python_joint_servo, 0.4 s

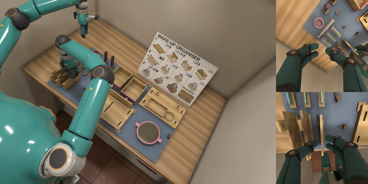R joints 130 17 -92 76 -68 80 -9, 433 136 110, -1 -4 -100, 2 -100 4, 17, tips 0 -18 145, 12 16 146, -12 16 146. L joints 120 51 -72 57 -82 105 -107, 620 201 245, 0 1 -100, -78 -63 0, 16, tips 0 17 145, 12 -16 146, -12 -16 146. Torso joints 421. Base. Camera 21 -417 1020, 52 17 -84, 55 -81 17
right.servo_j([2.272, 0.290, -1.599, 1.321, -1.190, 1.392, -0.150])
right.gripper.move(0.017)
right.move_thumb(0.000, -0.018, 0.145)
right.move_index(0.012, 0.016, 0.146)
right.move_middle(-0.012, 0.016, 0.146)
left.servo_j([2.091, 0.882, -1.255, 0.992, -1.436, 1.837, -1.860])
left.gripper.move(0.016)
left.move_thumb(0.000, 0.017, 0.145)
left.move_index(0.012, -0.016, 0.146)
left.move_middle(-0.012, -0.016, 0.146)
torso.move(0.421)
base.move(0.000, 0.000, 0.000)

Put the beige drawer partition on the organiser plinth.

right.servo_j([2.237, 0.257, -1.628, 1.309, -1.221, 1.362, -0.132])
right.move_index(0.012, 0.017, 0.146)
right.move_middle(-0.012, 0.017, 0.146)
left.move_thumb(0.000, 0.016, 0.145)
left.move_index(0.012, -0.015, 0.146)
